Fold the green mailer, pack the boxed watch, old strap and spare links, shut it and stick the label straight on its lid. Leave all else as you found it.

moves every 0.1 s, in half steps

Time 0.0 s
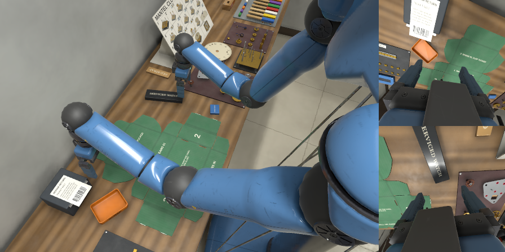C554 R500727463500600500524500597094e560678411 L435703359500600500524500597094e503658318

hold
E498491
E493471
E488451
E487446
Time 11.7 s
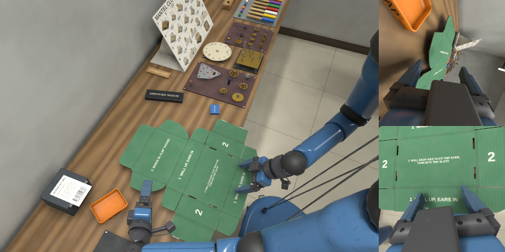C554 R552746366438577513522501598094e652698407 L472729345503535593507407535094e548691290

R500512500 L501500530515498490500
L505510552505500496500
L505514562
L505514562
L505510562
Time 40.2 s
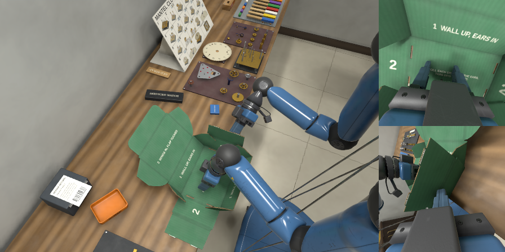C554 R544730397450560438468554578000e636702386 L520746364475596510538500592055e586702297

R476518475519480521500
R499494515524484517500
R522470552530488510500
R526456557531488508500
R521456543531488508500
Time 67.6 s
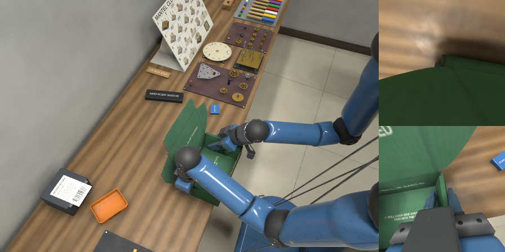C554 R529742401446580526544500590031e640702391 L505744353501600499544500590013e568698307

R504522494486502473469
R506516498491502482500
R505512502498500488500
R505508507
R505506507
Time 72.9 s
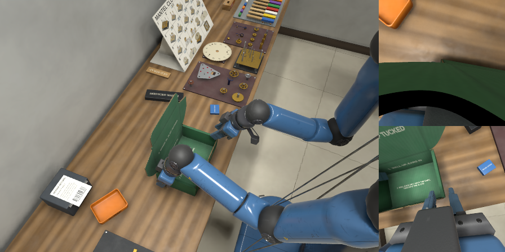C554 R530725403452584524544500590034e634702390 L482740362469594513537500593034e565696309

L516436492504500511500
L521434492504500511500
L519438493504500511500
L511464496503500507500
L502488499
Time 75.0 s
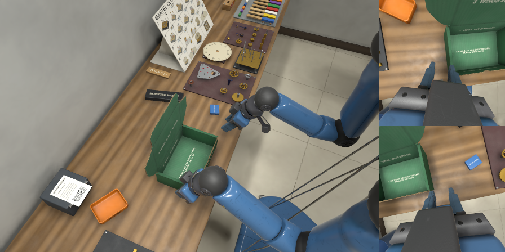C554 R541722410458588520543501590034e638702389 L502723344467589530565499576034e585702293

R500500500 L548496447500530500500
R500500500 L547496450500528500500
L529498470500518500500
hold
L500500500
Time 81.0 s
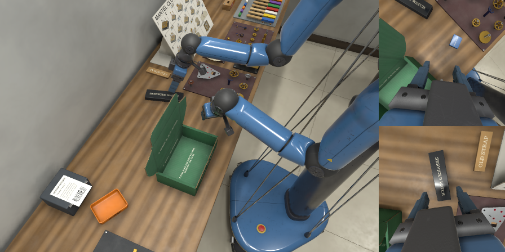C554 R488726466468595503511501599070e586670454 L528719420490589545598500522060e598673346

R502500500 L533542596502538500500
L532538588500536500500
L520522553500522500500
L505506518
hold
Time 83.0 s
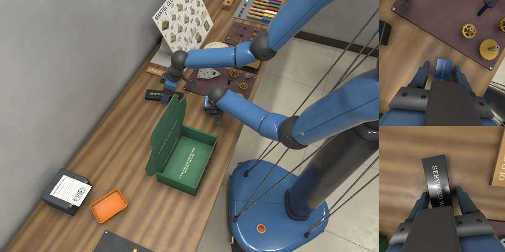C554 R478746468468595503511501599070e572665456 L533745450502589546600499497060e582669365

L504502502
hold
R500500500500502500497 L500498500500500500497
hold
hold
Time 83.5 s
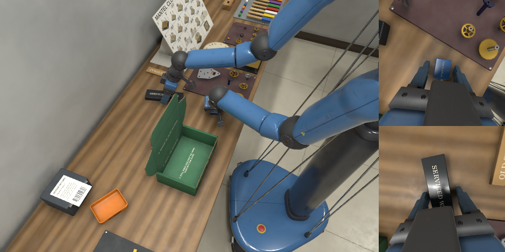C554 R478746468468595504512500599070e572665456 L533745450502589546600500497060e582669365

L500500500
hold
R500498500500498500497 L500498500500500500497
hold
R500500500500500500497 L500500500500500500497
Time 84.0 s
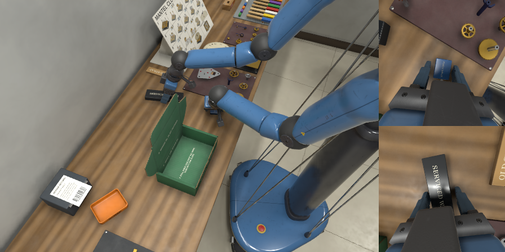C554 R478746468468595503511500599061e572665456 L533745450502589546600499497051e582668366

hold
R500500500500500500497 L500500500500500500497
hold
R500498500500500500497 L500498500500500502497
hold
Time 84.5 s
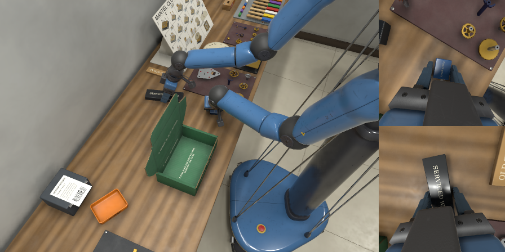C554 R478746468468595503511500599055e572665456 L533745450501589546600500497045e582669366

R500500500500500500497 L500500500500500500497
hold
R500500500500500500497 L500500500500500500497
hold
R500500500500500500497 L502500500500500500497
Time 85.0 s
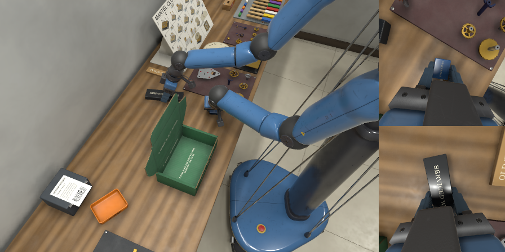C554 R478746468468595503511500599050e572665456 L533746450501589546600500497040e582669366

hold
hold
R500498500 L500498500
R500486500 L500486500
R502470500 L500470498
R506446500 L501448492
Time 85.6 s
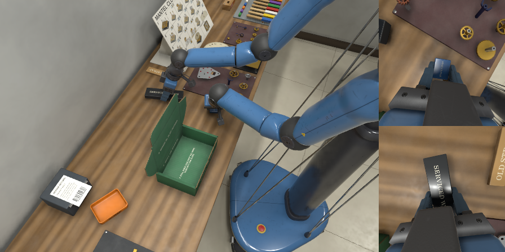C554 R478743468468595503511500599050e573666456 L533742450501589546600500497039e583669365

R510426497 L501430486
R512418497 L501424484
R518426495500498500500 L501428478500498500500
R547454483500488500500 L494446448502488502500
R580484468500476500500 L490468412504476506500
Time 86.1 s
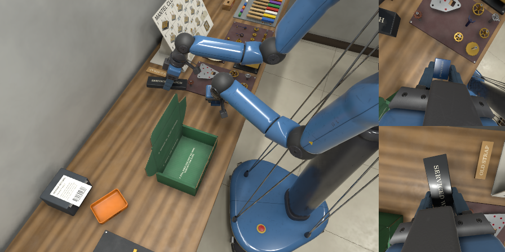C554 R484725466468595502507500600050e582669454 L533724442499588547600501501039e589672357

R596494461500470500500 L491476396507470508500
R599494459500468500500 L493474392507470508500
R600494461500470500500 L493474392507470508500
R598496461500470500500 L491476394505470508500
R596498463500470500500 L489482397505470508500
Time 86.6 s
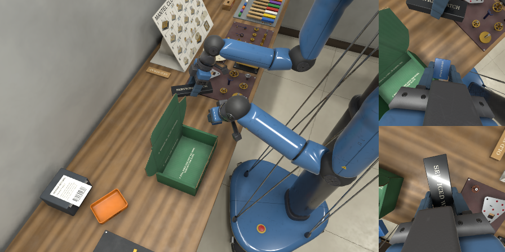C554 R511723455468595493478500598050e609674451 L530716413479585549595507529039e608673339

R596498463500470500500 L491488394505470508500
R598496461500470500500 L497502392505470508500
R589494458500470500500 L501516392505468510500
R544496439500470500500 L505522391505468510500
R492498416498470498500 L504522389505470508500
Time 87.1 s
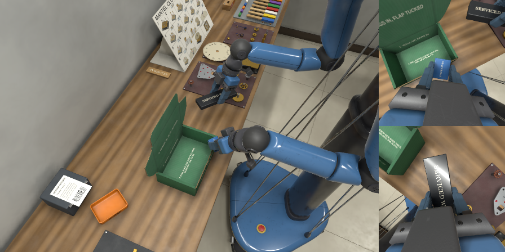C554 R534722442471594484451499587050e630671450 L530717383459580544582511556039e630669335

R464500406498468498500 L502524390505470508500
R457500405500468500500 L499524400505470508500
R457500403500470500500 L500516438502480504500
R459498401498470500500 L501508478
R459496401498470500500
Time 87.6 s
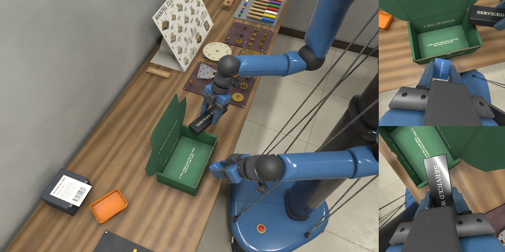C554 R524723416478595476427500568050e614673452 L530721363447576538569513571039e640665345

R459496403500470500500
R457496401500470500500
R459498403498470500500
R459498403498470500500
R462496410500472500500
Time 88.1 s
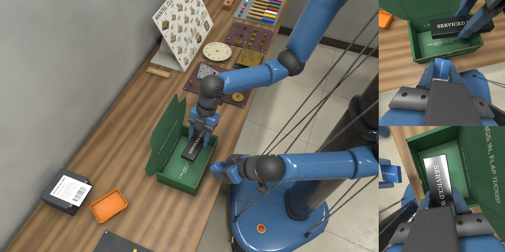C554 R514723391485595471412500547050e593672442 L530722363447576538569513571039e640665345

R476494445500484500500
R493496482
R500498500498500500500
hold
R500506502
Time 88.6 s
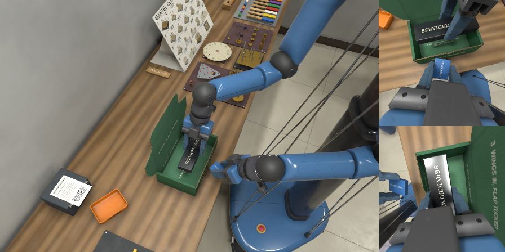C554 R510722382488594469407500538050e587670438 L530722363447576538569513571039e640665345

R500538500
R500572500
R500586500
R500584502
R500562502
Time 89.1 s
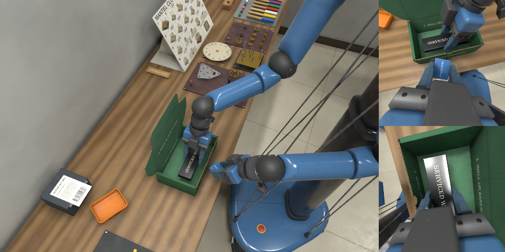C554 R510741382488595470407501538050e586669438 L530722363447576538569513571039e640665345

R500536500500500500512
R500514500
hold
hold
hold
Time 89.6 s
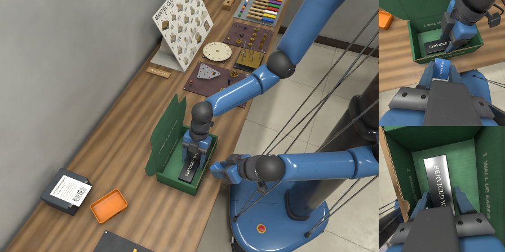C554 R510745382488595470407501538062e584669437 L530722363447576538569513571039e640665345

hold
R500498500 L500498500
R500486500
R500470500
R502448500
R502426500
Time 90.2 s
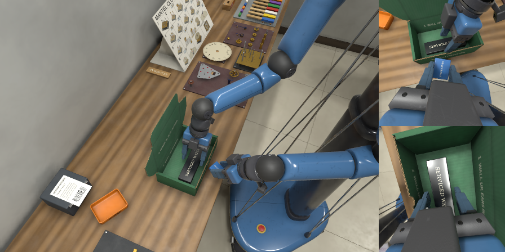C554 R510741382488595470407501538062e586670438 L530721363447576538569513571039e640665345

R500418500
R501424508500502500503 L494500502500498500500
R507454544500516502500 L461500513500490494500
R514486581500530504500 L427500523499480486500
R517502597500536504500 L412498528499474484500
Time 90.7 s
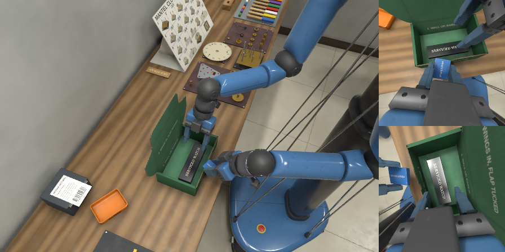C554 R511723388484594471411499545062e594672443 L524722365448578535566511575039e632669341

R517504601498536504500 L410498530499474484500
R517504601500536504500 L412498530501474484500
R517502601500536504500 L412498530501474484500
R517500599500536504500 L414498528499474484500
R515502599500536504500 L420498526499476486500
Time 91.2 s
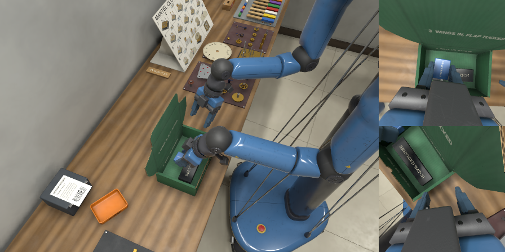C554 R516724419470593479435496576065e611674451 L497722374455587520543502590039e601674343

R499504596500538504500 L451498515499486492500
R478504592500536504500 L486498505
R462502589502536504500
R450502588502538504500
R444504588500536504500
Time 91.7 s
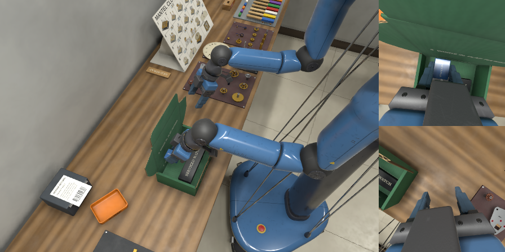C554 R510725445462592491466495594065e612674451 L491721376457588517538500593039e593673345

R442504588500536504500
R442504588502536504500
R444504588502536506500
R446502586500536506500
R446502586500538504500
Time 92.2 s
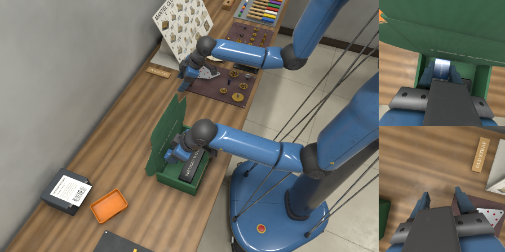C554 R494726470457590505500494600065e598673453 L491721376457588517538500593039e593673345

R446502586500538504500
R446504588500536504500
R446504588500536504500
R449502582500534504500
R469500548502520502500
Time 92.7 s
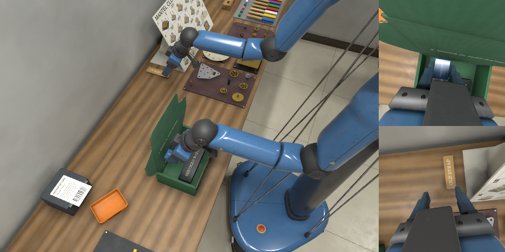C554 R479727494458589520535495594065e580668460 L491721376457588517538500593039e594673345

R491498515502506502500
hold
hold
hold
hold
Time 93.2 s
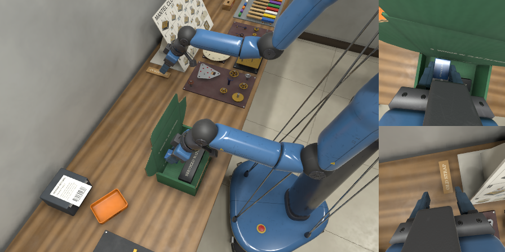C554 R478727496458588522537495593065e579668460 L491721376456588517538500593039e593673345

R498502498
R498502498
hold
hold
R483530515 L500538500
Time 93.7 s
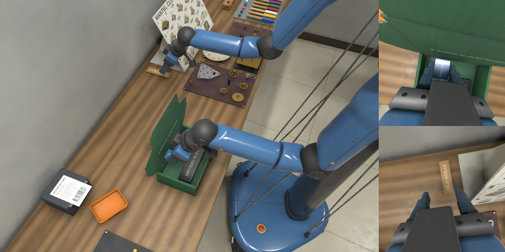C554 R478727496458588522537495593065e579668460 L491721376457588517538500593039e593673345

R464560531 L500576500
R460566535 L500584500
R462562533 L498574502
R472550526 L500562500
R483532519500502500500 L502542500
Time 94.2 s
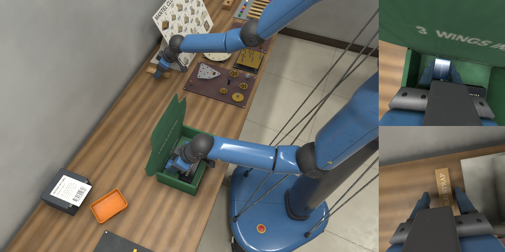C554 R469743504458588522537495593065e562658467 L490740376457588517538500593039e592673346

R493516511 L502522500
R498504504
R500504502500500500500 L502500500
L500500500
R500504502500500498497 L498500500500500500513
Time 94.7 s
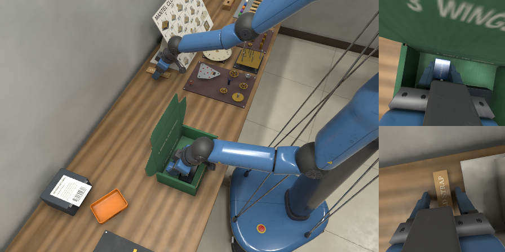C554 R467745505458588521537495593065e557655469 L491745376456588518538500593039e591673346

hold
hold
hold
hold
hold
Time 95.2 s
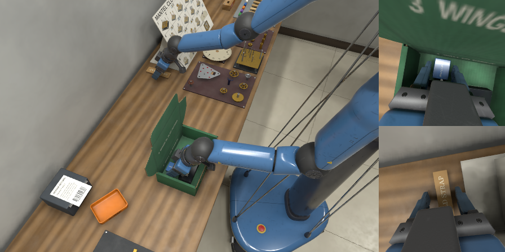C554 R467745505458589521537496593065e557654470 L491745376456588518538500593052e591673346

hold
hold
R500502502502500500497
hold
R500504502502500500497
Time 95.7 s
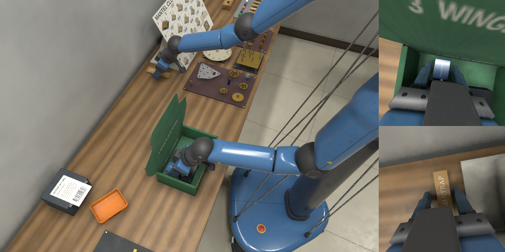C554 R467745505458588521537495593059e557654470 L491745376456588518538500593052e591673346

hold
R500504502500502500497
hold
R500502502502500500497
hold
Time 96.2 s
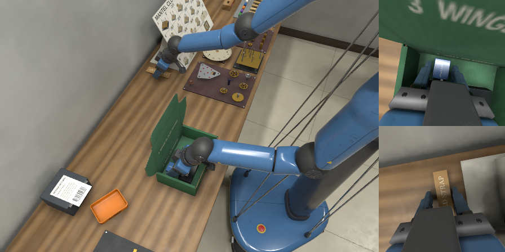C554 R467746505458588521538496593051e557655469 L491745376456588518538500593052e591673346

R500502502502500500497
hold
R500502502500500500497
hold
R500502502500500500497
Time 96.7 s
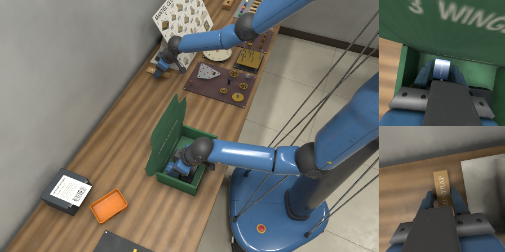C554 R467746505458588521537496593045e557655470 L491745376456588518538500593052e591673346

hold
R500502502502502500497
hold
R500502502500500498497
hold
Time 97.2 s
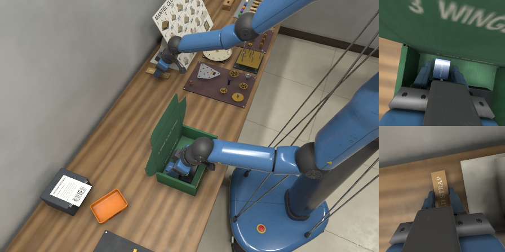C554 R467746505458588521538495593037e557654470 L491745376456588518538500593052e591673346

R500502502502500500497
hold
R500502500
R500502500500500500500
R500494500 L500494500
